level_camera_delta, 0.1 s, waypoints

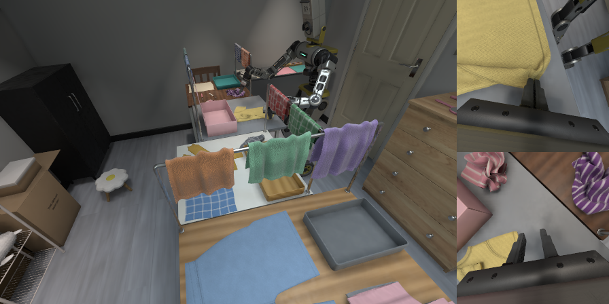R 71 681 1681, -38 91 14, 34 0 94, 30. L 293 786 1371, 12 91 39, 95 1 -31, 2. Base. Camera 1583, -4 64 77, 100 6 0

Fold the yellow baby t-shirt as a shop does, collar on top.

R500501500 L502492503493495503501 B500500500
